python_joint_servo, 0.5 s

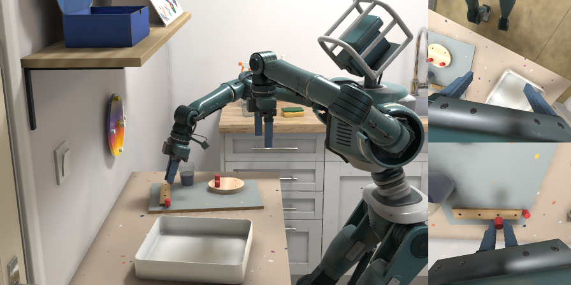R joints 103 13 -115 58 -76 63 -149, 653 -94 82, 30 7 -95, -20 98 1, 16. L joints 127 41 -97 101 -59 101 -118, 404 166 277, 0 0 -100, 0 100 0, 110. Torso joints 355. Base. Camera 778 1783 766, -14 -95 -29, -99 15 -2
right.servo_j([1.797, 0.230, -2.011, 1.007, -1.323, 1.098, -2.607])
right.gripper.move(0.016)
left.servo_j([2.215, 0.708, -1.700, 1.764, -1.034, 1.762, -2.062])
left.gripper.move(0.110)
torso.move(0.355)
base.move(0.000, 0.000, 0.000)

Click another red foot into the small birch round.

right.servo_j([2.006, 0.476, -2.096, 1.695, -1.465, 1.033, -2.181])
right.gripper.move(0.000)
